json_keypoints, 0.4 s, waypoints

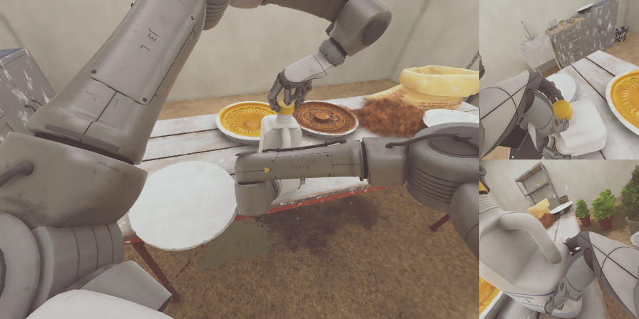R 602 175 93, 73 46 -50, 53 -85 -1, 104, tips 8 -13 132, 25 112 134, 7 111 135, -10 110 132. L 648 206 292, 16 15 -98, 68 -73 0, 40, tips 14 -24 134, 26 -79 135, 6 -80 135, -11 -46 60. Camera 129 45 560, 63 39 -67, 52 -85 0
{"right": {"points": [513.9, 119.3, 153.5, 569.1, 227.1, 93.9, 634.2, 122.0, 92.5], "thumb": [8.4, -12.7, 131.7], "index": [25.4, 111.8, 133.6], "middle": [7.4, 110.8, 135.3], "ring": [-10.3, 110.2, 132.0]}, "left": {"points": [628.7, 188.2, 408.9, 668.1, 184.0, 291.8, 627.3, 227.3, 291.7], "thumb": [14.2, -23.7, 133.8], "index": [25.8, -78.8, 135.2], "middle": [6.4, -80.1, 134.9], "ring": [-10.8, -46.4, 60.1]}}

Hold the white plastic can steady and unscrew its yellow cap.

{"right": {"points": [513.2, 119.5, 153.4, 568.5, 227.1, 93.5, 633.9, 122.1, 93.0], "thumb": [8.4, -13.7, 131.7], "index": [25.3, 113.6, 133.9], "middle": [7.5, 112.3, 135.6], "ring": [-10.4, 111.9, 131.8]}, "left": {"points": [624.2, 251.4, 429.5, 657.6, 258.3, 312.3, 621.8, 285.0, 312.1], "thumb": [16.2, -51.9, 125.7], "index": [23.9, -64.9, 132.2], "middle": [6.5, -66.0, 130.8], "ring": [-10.8, -45.6, 60.8]}}
